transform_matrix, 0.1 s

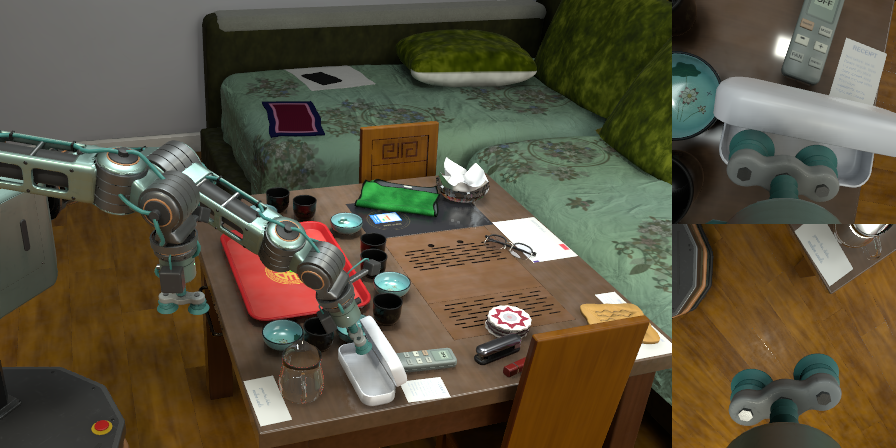R 611 -61 263, 2 5 -100, 91 42 4, 40. L 782 234 72, 31 27 -91, 70 -71 3, 40. Camera 1257 -859 967, -39 79 -48, 89 46 4
right matrix: -0.422 0.907 0.019 0.611 0.906 0.420 0.055 -0.061 0.042 0.040 -0.998 0.263; gripper: 0.040
left matrix: 0.642 0.699 0.315 0.782 0.645 -0.714 0.272 0.234 0.415 0.028 -0.909 0.072; gripper: 0.040

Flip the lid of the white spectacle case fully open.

right matrix: -0.422 0.907 0.019 0.611 0.906 0.420 0.055 -0.061 0.042 0.041 -0.998 0.263
left matrix: 0.633 0.705 0.319 0.783 0.644 -0.708 0.289 0.237 0.430 0.022 -0.903 0.065
